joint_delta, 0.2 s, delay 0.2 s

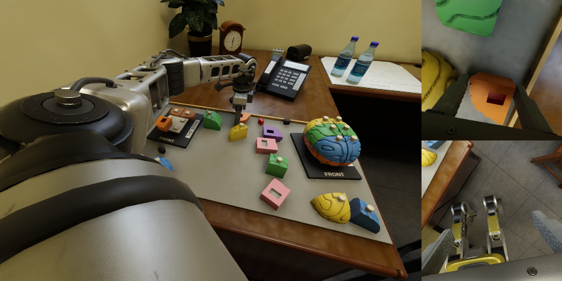R joints 136 48 -98 120 -50 98 -107, 299 -165 1103, 0 0 -100, 0 -100 0, 110. L joints 69 53 -75 53 -99 81 133, 516 475 787, 0 0 -100, 72 69 0, 63. Torso joints 355. Base. Head 54 45. Camera 87 66 1230, 41 58 -71, 81 -58 0

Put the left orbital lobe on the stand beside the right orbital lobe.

L500501500501500500501484 B500500500
